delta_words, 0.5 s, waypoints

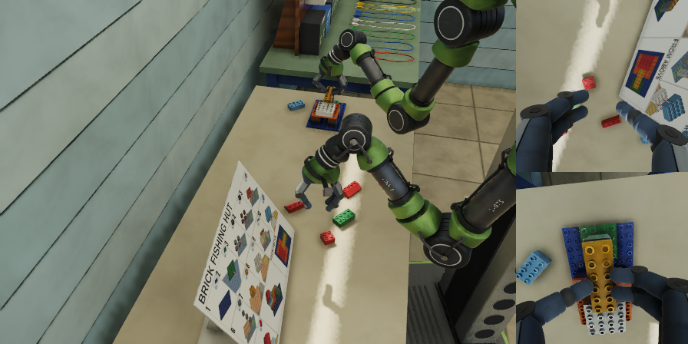R 244 899 1430, 2 100 0, 96 -2 -29, 18, tips 0 -18 129, 12 17 130, -12 17 130. L 124 804 753, 1 100 0, -100 1 -1, 35, tips 0 27 145, 12 -25 147, -12 -25 147. Base. Camera 1724, -3 67 74, 100 4 0

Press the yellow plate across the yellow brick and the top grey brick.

R right 1 down 6 near 1 tipnear 1 cw 1 tipleft 1 close 15t500507496i500496498m500496498 L right 0t500501500i500499500m500500500 B500500500
